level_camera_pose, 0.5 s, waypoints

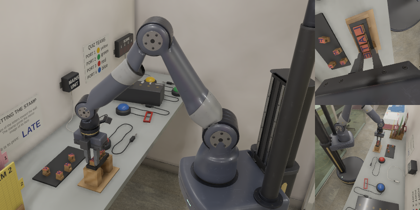R -215 747 942, 0 100 1, 93 0 -38, 25. Base. Camera 853, 1 48 88, 100 -3 0
R446687485500600501593500462025 B500500500

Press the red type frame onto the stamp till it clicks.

R450675495495600496587502452077
